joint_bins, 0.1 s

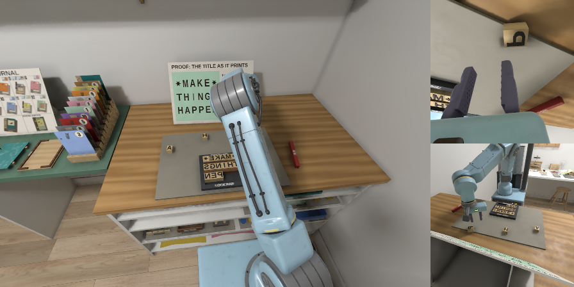R joints -20 49 -40 81 13 73 98, 652 -28 68, -1 1 -100, 57 -82 -1, 36. Torso joints 432. Camera 20 175 620, 68 -8 -72, -12 -99 0

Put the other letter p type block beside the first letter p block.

131 133 127 120 129 131 133 127 128
